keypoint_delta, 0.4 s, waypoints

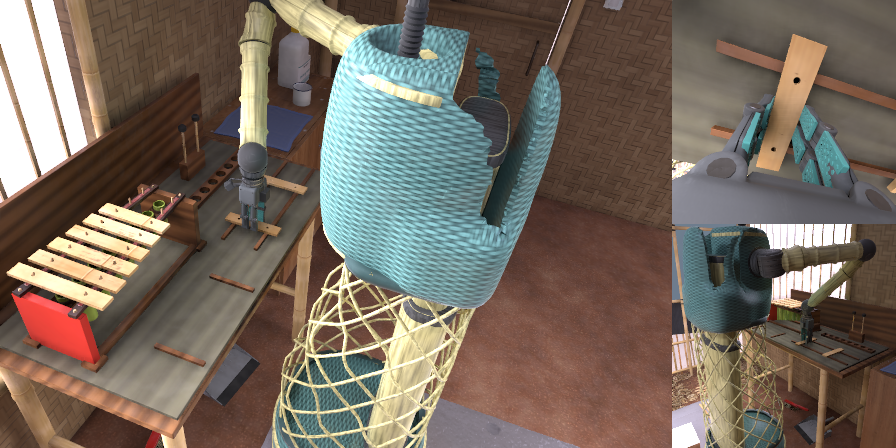R -154 1040 1238, 0 100 0, 33 0 95, 35. Base. Camera 1084, 6 64 77, 99 -10 0

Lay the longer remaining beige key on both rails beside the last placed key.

R500490500502500507498500493 B500500500
